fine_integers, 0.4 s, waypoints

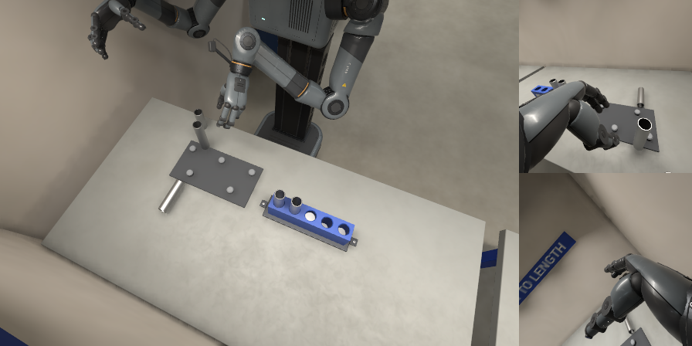R 499 -303 416, 52 84 -14, 85 -53 -5, 96, tips 17 -13 122, 29 106 123, 6 107 125, -18 107 121. L 472 -56 199, 30 -38 -88, -80 -60 -1, 54, tips 17 -12 124, 27 -82 125, 6 -82 125, -13 -40 66. Base. Camera 885 301 906, -37 -21 -91, -45 89 -2
49915,-30348,41593,-17423,-9103,-14762,9600,1684,-1271,12193,2906,10596,12350,560,10699,12461,-1797,10678,12108,47171,-5597,19873,25499,-12815,6614,5390,1702,-1157,12381,2675,-8207,12486,560,-8187,12497,-1314,-4049,6629,0,0,0

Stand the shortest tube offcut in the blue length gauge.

49899,-30351,41599,-17417,-9107,-14760,9600,1682,-1267,12195,2905,10593,12350,560,10697,12462,-1797,10676,12109,43567,-16326,16859,25196,-13848,5416,5426,1709,-1132,12380,2640,-8231,12486,560,-8204,12500,-1335,-4058,6591,12,1,-1
